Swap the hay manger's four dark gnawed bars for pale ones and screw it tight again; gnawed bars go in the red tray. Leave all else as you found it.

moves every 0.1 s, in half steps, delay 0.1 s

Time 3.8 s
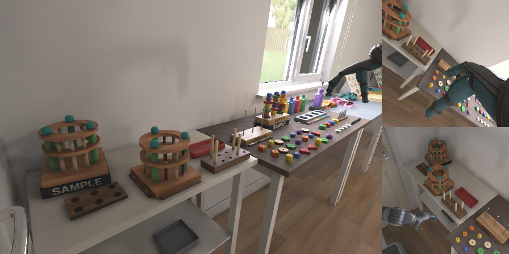C520 R620528407500600500450500587081t513490603i518589604m503590605e612492312

hold
R499494502
R499480502e500482500
R500462500e500464500
R500450500e500450500
R500452500e500448500
R499462502e500456500
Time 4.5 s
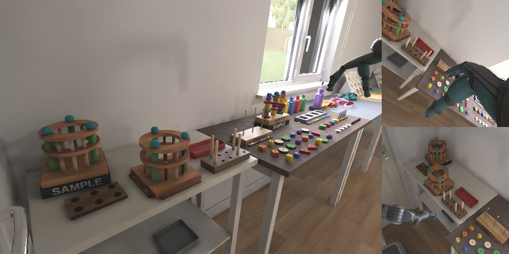C520 R620522407500600500450500587081t513490603i518589604m503590605e612485312

hold
hold
hold
hold
B502500500
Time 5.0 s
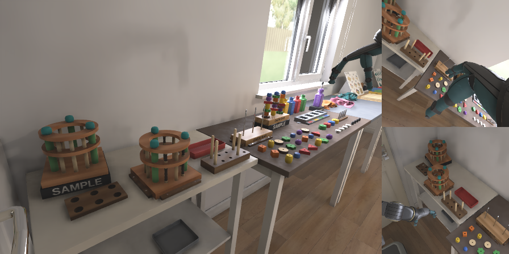C520 R620518407500600500450500587081t513490603i518589604m503590605e612482312

B508502502
B519504505
B531507508
B542509511
B550511514
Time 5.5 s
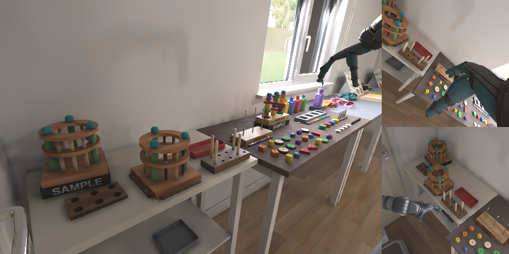C520 R609518416500600500448500586081t513490603i518589604m503590605e603482321

B557512515
B562513516
B565514517
B566515518
B565515518
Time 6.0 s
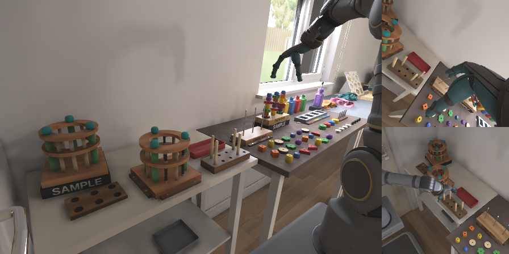C520 R581518438500600500444500583081t513490603i518589604m503590605e584482340

B562513517
B556512515
B549510513
B540509510
B530506508
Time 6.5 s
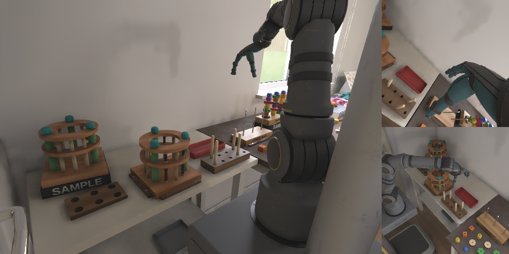C520 R551518458500600500439500579081t513490603i518589604m503590605e559482361

B518504505
B507501502
hold
hold
hold
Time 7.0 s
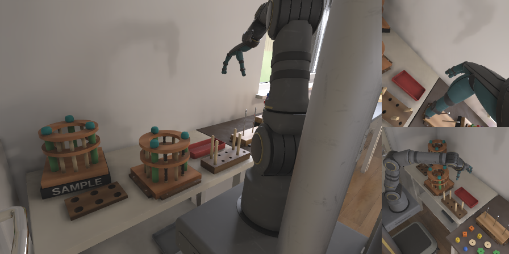C520 R545518462500600500438500579081t513490603i518589604m503590605e552482367

hold
hold
hold
Ri501500500m501500500
Ri502500500
Rm502500500
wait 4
R481514484500512500500t500503501i500494501m500497500
R460528468498530499500t500508501i500488501m500491500
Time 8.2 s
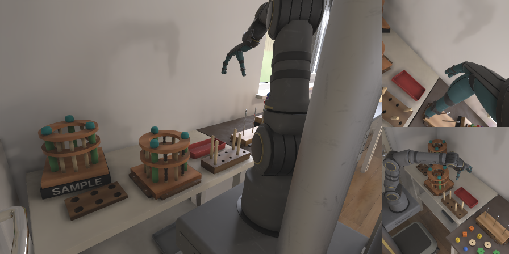C520 R545518462500600500438500579081t513490603i520589604m505590605e552482366

R445538454495562497500t500511501i500486501m500488500
R440540449493590497500t500512500i500488500m500488500
R439540451493608497500t500511500i500489500m500488500
R438538453494616499500t500511500i500496500m500488500
R438538453494622499500t500506500i500496500m500495500
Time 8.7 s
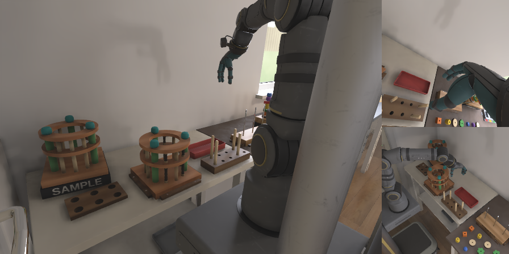C520 R535526453500600495480505598058t513503604i520572605m505575605e551480352

R441540452495624502500t500505500i500497500m500495500
R441540452495626502500t500503500i500498500m500498500
R442542450496628505500t501518497i500491499m500491498
R442542450495628506500t500502500i500499500m500499500
R442544450495628506500
